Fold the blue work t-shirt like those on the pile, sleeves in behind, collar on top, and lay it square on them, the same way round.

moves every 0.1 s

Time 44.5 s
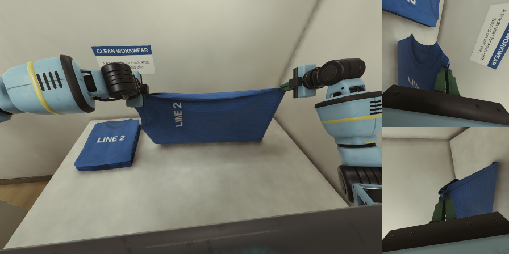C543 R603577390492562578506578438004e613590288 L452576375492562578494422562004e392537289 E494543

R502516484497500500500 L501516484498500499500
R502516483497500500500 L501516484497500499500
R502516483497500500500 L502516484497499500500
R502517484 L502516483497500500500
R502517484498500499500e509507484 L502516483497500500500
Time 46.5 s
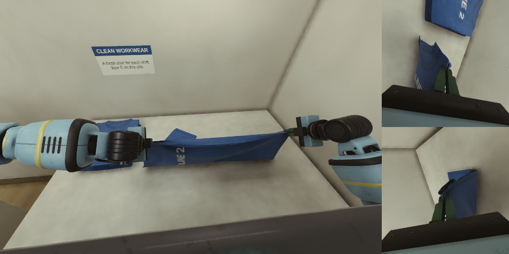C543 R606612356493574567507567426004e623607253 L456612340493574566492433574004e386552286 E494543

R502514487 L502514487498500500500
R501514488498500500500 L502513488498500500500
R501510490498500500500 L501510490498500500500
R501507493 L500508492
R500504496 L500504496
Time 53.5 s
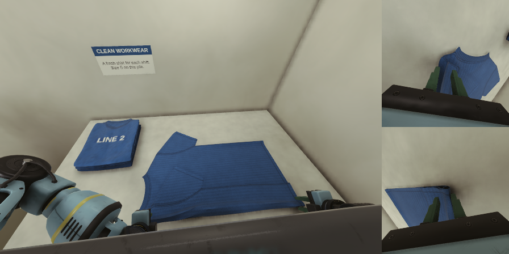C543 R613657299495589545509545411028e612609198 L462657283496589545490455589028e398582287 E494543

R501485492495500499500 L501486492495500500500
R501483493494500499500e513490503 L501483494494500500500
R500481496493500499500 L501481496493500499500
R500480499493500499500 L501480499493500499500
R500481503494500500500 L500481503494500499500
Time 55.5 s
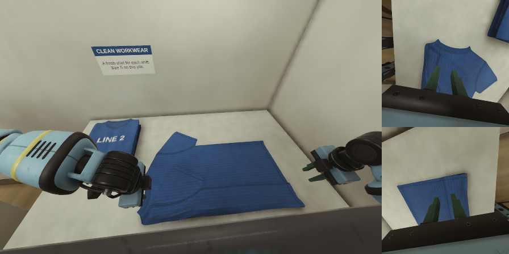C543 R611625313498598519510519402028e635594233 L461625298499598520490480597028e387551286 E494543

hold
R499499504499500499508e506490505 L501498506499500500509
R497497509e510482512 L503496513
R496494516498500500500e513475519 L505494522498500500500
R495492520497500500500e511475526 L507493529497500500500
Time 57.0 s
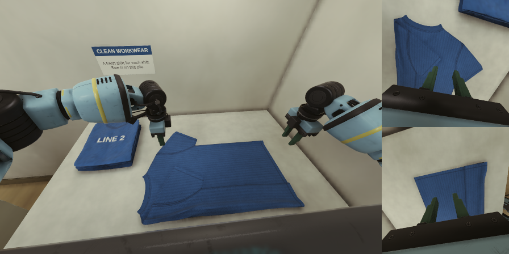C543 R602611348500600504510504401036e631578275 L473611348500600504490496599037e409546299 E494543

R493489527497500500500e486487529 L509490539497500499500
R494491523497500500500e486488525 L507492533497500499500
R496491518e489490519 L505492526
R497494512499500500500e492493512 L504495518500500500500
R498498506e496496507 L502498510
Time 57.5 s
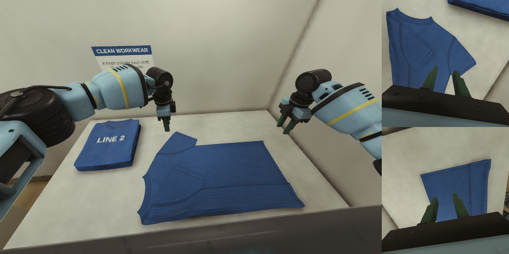C543 R600607357500600499510499401036e624572287 L476607362501600500490500599037e424547303 E494543

L501497504500500500500
hold
hold
L500500500
R500506500499500499500e499507502 L500507500
R500515500498500499500e499518504 L500516500499500500500e496514507
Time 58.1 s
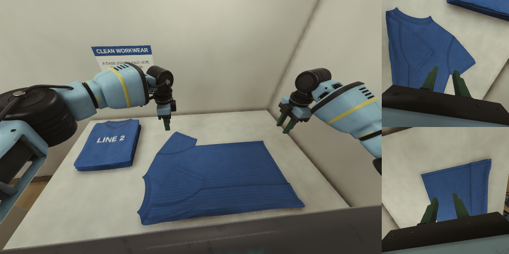C543 R600607357500600499510499401036e624572287 L476607362501600500490500599037e425547303 E494543

R500524500498500500500e500530505 L499525500498500500500e491525512
R501526500e502534504 L500526501499500500500e488529514
R501528499500500500500e503535503 L500528500e488531513
R500522500e503531504 L500522500e489528511
R500518500e502528505 L500517500e491525510
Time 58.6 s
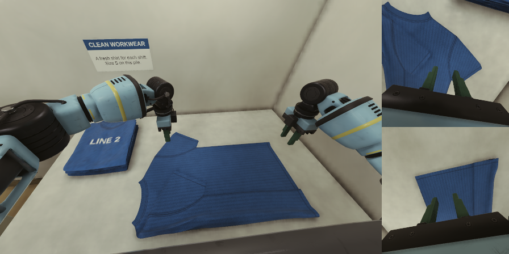C543 R601611345500600497510497401036e626579277 L477612349501600498490502599037e420552297 E494543

R500517500e502527504 L500516500e492524509
R500518500e501527504 L500517500e493525508
R500517500e501526504 L500517500e494524507
R500517501e502524503 L500516500e495524506
R500517501501500500500e503521502 L500517500e496525506
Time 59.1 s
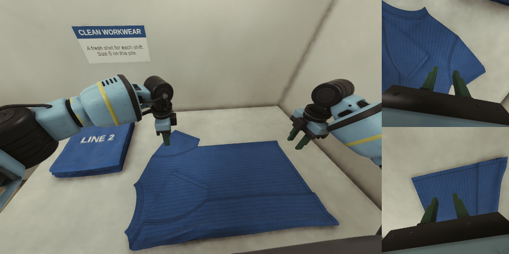C543 R602607336500600497510497401036e628579270 L478607341501600498490502599037e417551293 E494543

R500517500e504520501 L500517500501500501500e496524505
R500518500e504520501 L500517501e496525504
R500516500e503520502 L500516501e497525504
R500512501501500500500e502519503 L500513501e497523504
R500506501e501513502 L500506500501500500500e497515502
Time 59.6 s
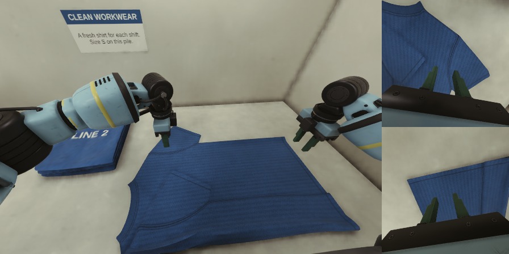C543 R602603331500600499510499401036e630577266 L479603336500600499490501599037e416551290 E494543

L500501500e498506500
hold
L500502500
hold
R500501500
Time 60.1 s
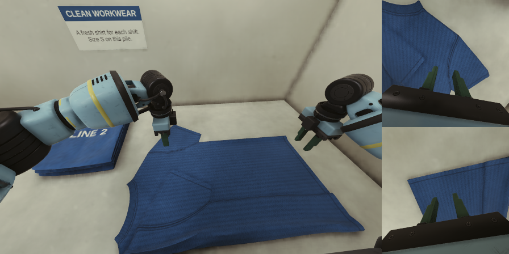C543 R603601331500600499510499401036e630576266 L479601336500600500490500599037e416551290 E494543

B503499500
B515497501
B529493502
B538491503
B536492502
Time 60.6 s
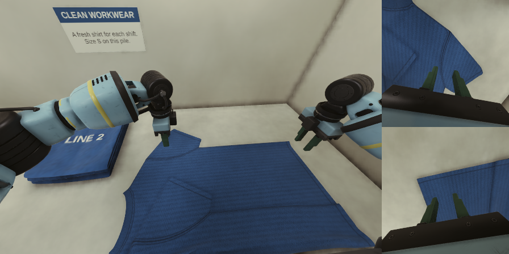C543 R603601331500600499510499401036e630576266 L479601336500600500490500599037e416551290 E494543

B523495501
hold
hold
hold
hold
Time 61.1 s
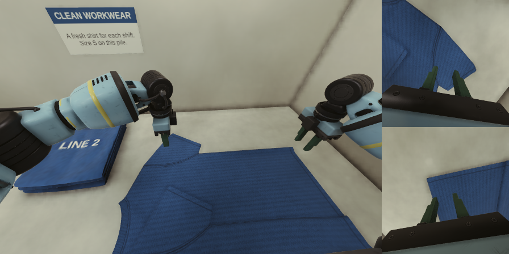C543 R603601331500600499510499401036e630576267 L479601336500600500490500599037e416551290 E494543

hold
hold
hold
hold
hold
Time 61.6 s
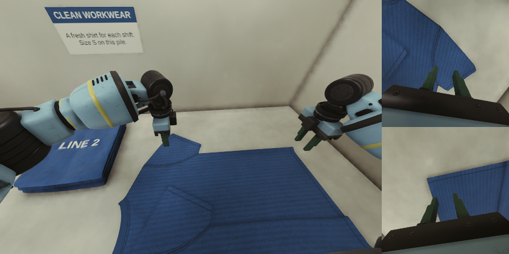C543 R603602331500600499510499401036e630576266 L479601336500600500490500599037e416551290 E494543

R501503502 L500503504
R501506503e502496499 L500506508
R502510505e504493499 L501511513
R503513508e504493499 L502514518
R504517509e502495500 L502517521
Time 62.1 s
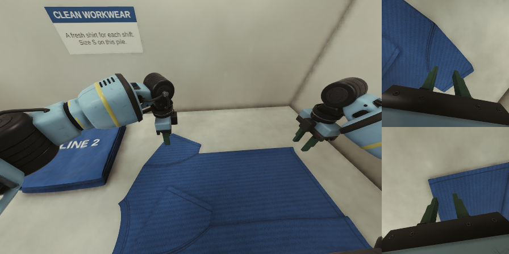C543 R603605333500600499510499401036e631574266 L479605341500600500490500599037e420553291 E494543

R505518510e502494500 L502518525
R504520510e501496500 L502520525
R504520511501500500500e498500503 L502520525
R504517510 L501518523
R503515508 L501515520
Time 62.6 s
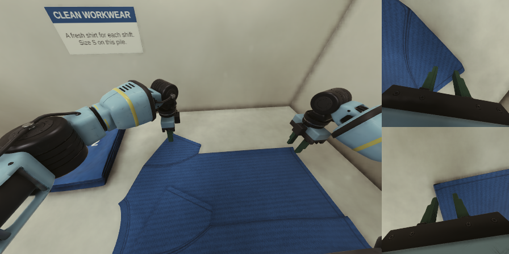C543 R605615338500600499510499401036e630573267 L480615353500600499490501599037e433557292 E494543

R502511506 L501511515
R502508504 L501508511
R501504502 L501505506
hold
hold
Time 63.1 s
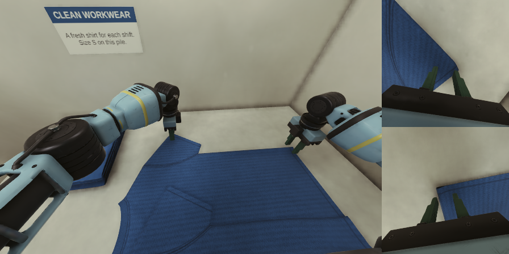C543 R606619340500600500510500401036e629575268 L480619359500600500490500599037e441558292 E494543

hold
R500504500 L500504500
R501509499 L500508500
R501511499 L501510499
R501510499 L501509500
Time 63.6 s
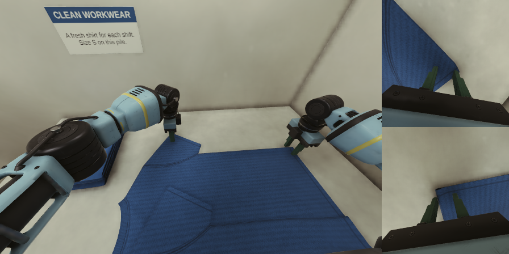C543 R607622340501600500510500401036e629576267 L480622359500600500490500599037e441560292 E494543

R501510499 L501509500
R501510499 L501509499
L500506499
R500502499500501500500
L500503500
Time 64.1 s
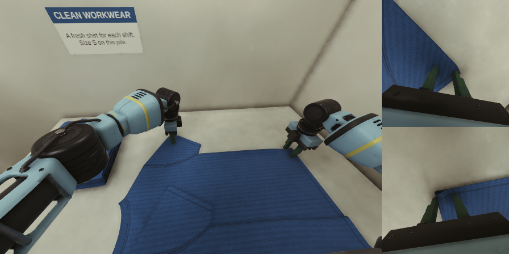C543 R607625340500600500510500400036e629577267 L481624359500600501490499599037e442561292 E494543

hold
hold
R500502499500500500497 L500503498499500500497
R500502498 L500503497499500500496
R500502497500500500497 L500503496
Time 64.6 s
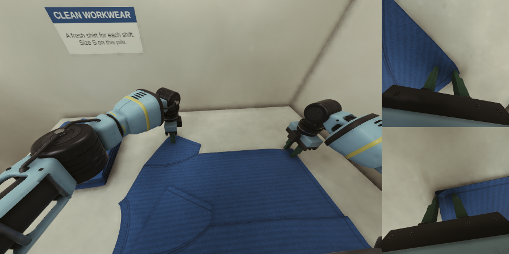C543 R607625339501600500509500400033e630577266 L481624358500600500490500599033e441561292 E494543

R500502497 L500503496500500500497
R500502497500500500497 L500503496
R501502496 L500503496499500500497
R501502496500500501497 L500503496
R500502497 L500503496499500501497
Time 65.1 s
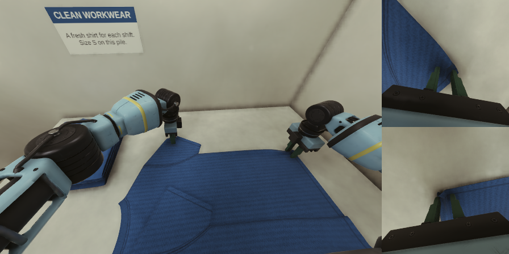C543 R607625338500600500510500400024e631576265 L481624357500600500490500599027e439561292 E494543

R500502497500500500497 L500503496
R501502496 L500503496499500500497
R501502496499500500497 L499503496
R500502497 L499503497500501500497
R500502498500500500497 L499503498
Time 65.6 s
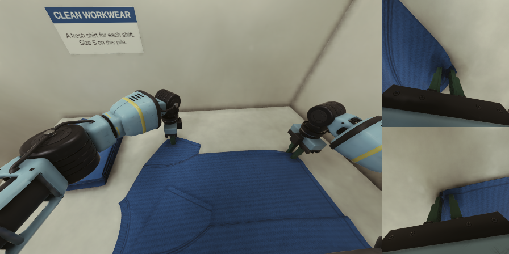C543 R607625336500600500510500400018e632576264 L481624355500600501490499600019e436561292 E494543

L500503499499500500497
R500502500500500500497 L500503499
L500503499499500500497
R500502500500500500497
L499503500500500501497
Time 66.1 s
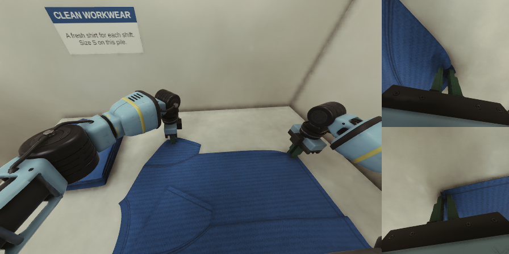C543 R607625336500600500510500400010e632576263 L481624355501600500490500600013e436561292 E494543

R501502500500500500495 L499503500500500501494
R501502501500500500495 L500503500499500500495
L500503499499500500500
hold
R500502500
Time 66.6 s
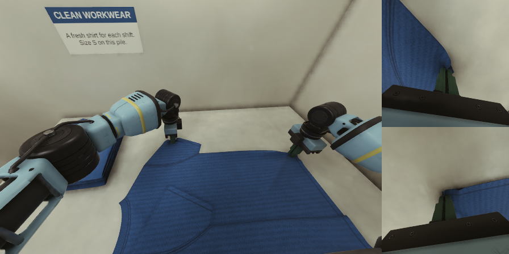C543 R607625336500600500510500400003e632576263 L481624355500600500490500600003e436561292 E494543

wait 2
R500500500 L500499499
R500498500 L500495497
R500496499 L500490496
R501493499 L500487495
R501491498 L500485494
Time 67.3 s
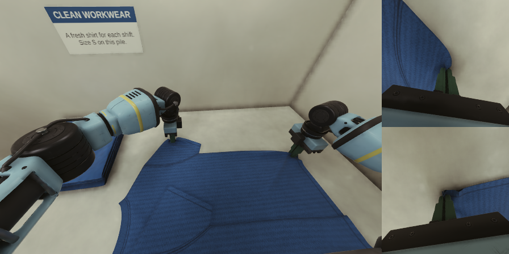C543 R607623335500600500510500400003e632575263 L481621353500600500490500600003e434560292 E494543

R500491498 L500484493
R500491497 L501483492
R500491497 L501483490
R501492496 L501483489
R501492495 L502483489
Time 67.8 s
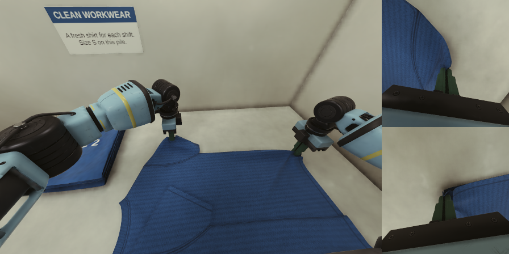C543 R607619334500600500510500400003e634573262 L482612348500600500490500600003e428556292 E494543

R501492495 L501484489
R500492495 L501484488
R500492494 L501484488
R501493494 L502485487
R501493493499500500500 L502486487
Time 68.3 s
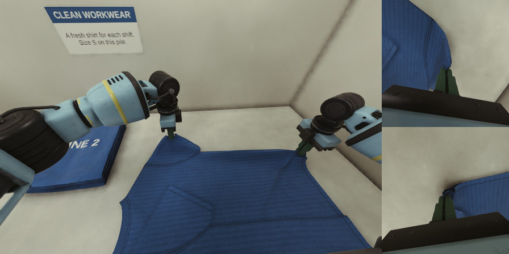C543 R608614331500600501510501400003e636571260 L483603342500600500490500600003e423552291 E494543

R501493493 L501485487
R501494493 L501485486
R501495493 L501486486500500500500
R501495493 L501487486
R500495493 L502487486
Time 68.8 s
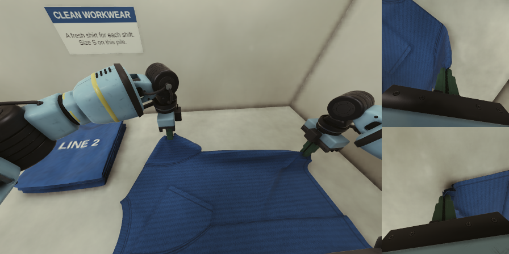C543 R608611327500600500510500400003e638569257 L483596334500600500490500600003e419548291 E494543

R501496492 L502487486
R501497492 L501488486
R501498493 L501489487
R500498494 L501491489
R501498496 L501492491
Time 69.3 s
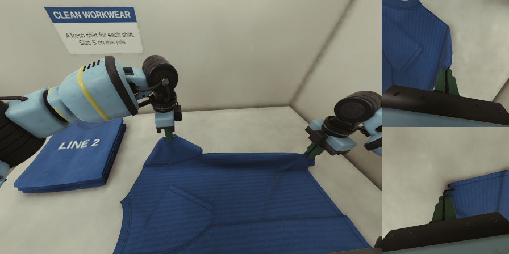C543 R608609323500600500510500400003e640567254 L484590327500600500490500600003e416546290 E494543

R501499497 L501494493
L501496496
R500500499
hold
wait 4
R500500501 B499500500
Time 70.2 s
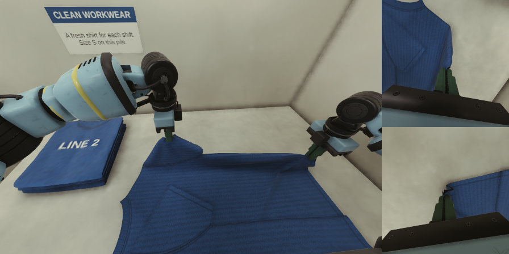C543 R609609322500600500510500400003e640566253 L484588325500600500490500600003e416545290 E494543

R499500503 B497500500
R499500504 B496500500
R499500506 B494500500
R500500509 B492500500
R499500510 B490500500
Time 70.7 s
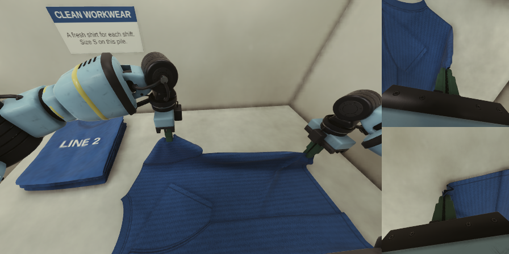C543 R608609325500600500510500400003e639568256 L484588325500600500490500600003e416545290 E494543

R499499511 B488500500
R499500513 B487500500
R499500514 B486500501
R498500515 B485500501
R498500516 B484500500
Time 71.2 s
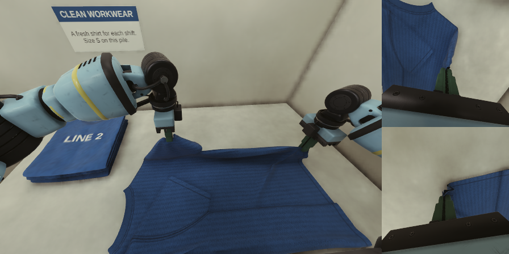C543 R608609331500600499510499400003e634571261 L484588325500600500490500600003e416545289 E494543

R498500516 B484500500
R499500516 B484500500
R498500517 B484500500
R498500517 B484500500
R498499515e492498512 B485500500
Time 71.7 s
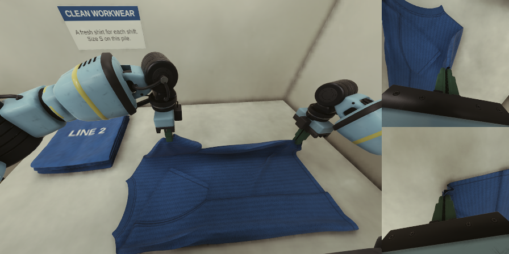C543 R607609341500600499510499400003e629573270 L484588325500600500490500600003e416545290 E494543

R499500515 B485500500
R499500514 B487500501
R498500513 B488500501
R498500511 B489500500
R499501509 B490500500
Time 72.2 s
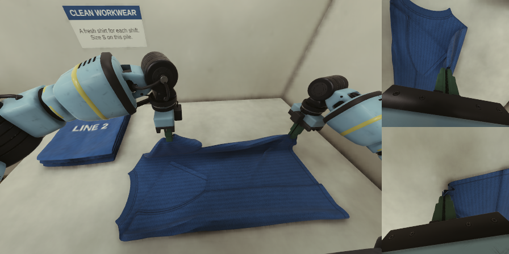C543 R606609348500600499510499400003e624572276 L484588325500600500490500600003e416545290 E494543

R500499507501500500500 B492500500
R500500506 B495500500
R500501504 B497500500
R499501503
hold
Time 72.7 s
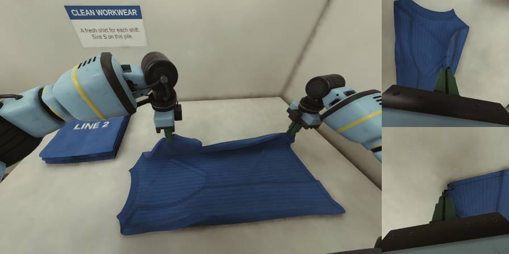C543 R606609351500600500510500400003e622572278 L484588325500600500490500600003e416545290 E494543

R500499500
hold
hold
hold
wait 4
R500501498501500500500 L500502497501500500500
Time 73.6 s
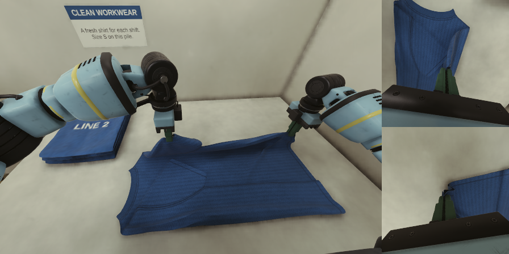C543 R606609351500600500510500400003e622572278 L484588325500600500490500600003e416545290 E494543

R501502497502500500500 L501504494502500500500
R501502495503500500500 L501506491503500500500
R501502494504500501500 L501507490504500501500
R501503493505500501500 L502509488505500501500
R502504493505500501500 L502510487506500500500
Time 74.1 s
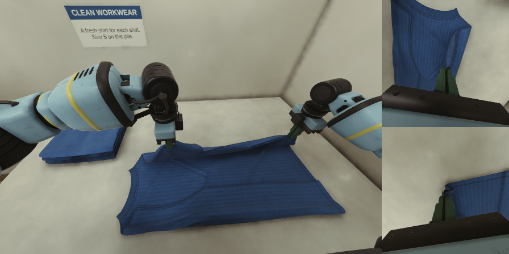C543 R606610348499600507510508401003e627573272 L485592320499600507490493599003e413546289 E494543

R502504493506500501500 L501511485506500500500
R502504492506501500500 L501512485506500501500
R501504492506501500500 L502512486506500501500
R501504493506500501500 L502512487506500501500
R501505494506500501500 L501512487506500501500
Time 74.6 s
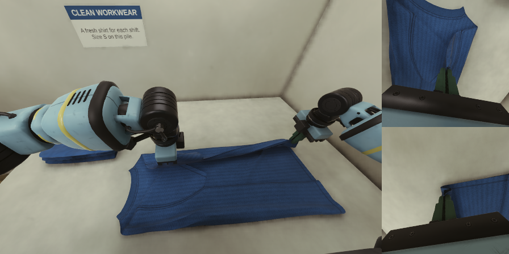C543 R607612344498598519509519402003e633573263 L485598312498598519491481598003e410549288 E494543

R501505494506500501500 L501513486506500501500
R501505494507500501500 L502513486506500501500
R500505495507500501500 L502513487506500501500
R501505495506500501500 L502513488507500500500
R501505495506500500500 L501514488507500500500
